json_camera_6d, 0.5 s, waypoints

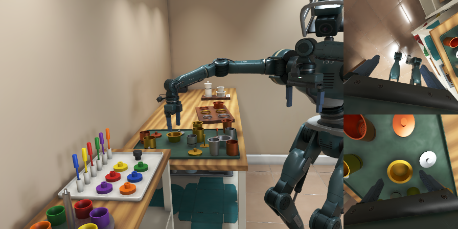R 12 58 1536, 6 97 25, 41 -25 88, 96. L 476 -30 1093, 6 96 26, -53 -19 83, 110. Base. Camera 536, -7 -96 -26
{"right": {"position": [0.012, 0.058, 1.536], "rotation": [-0.911, -0.051, 0.410, 0.409, -0.250, 0.877], "gripper": 0.096}, "left": {"position": [0.476, -0.030, 1.093], "rotation": [-0.848, 0.189, -0.496, -0.527, -0.188, 0.829], "gripper": 0.110}, "base": [0.000, 0.000, 0.000]}

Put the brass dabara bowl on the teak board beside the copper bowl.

{"right": {"position": [0.010, 0.060, 1.537], "rotation": [-0.910, -0.049, 0.411, 0.410, -0.251, 0.877], "gripper": 0.096}, "left": {"position": [0.474, -0.030, 1.093], "rotation": [-0.847, 0.191, -0.495, -0.527, -0.187, 0.829], "gripper": 0.110}, "base": [0.000, 0.000, 0.000]}
